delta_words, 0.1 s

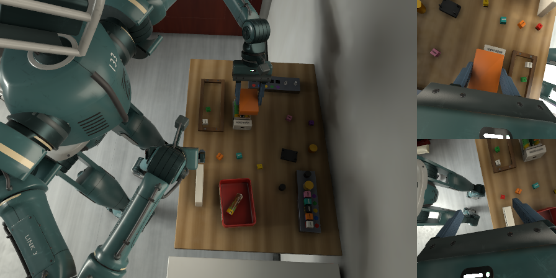R -67 719 310, 3 87 50, 100 -1 -5, 110. L 137 775 512, -1 87 -50, -100 0 2, 57. Base. Camera 841, 1 90 44, 100 -2 0

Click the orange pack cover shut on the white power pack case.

R right 0 L left 15 down 10 near 5 tipaway 0 close 10 B500500500
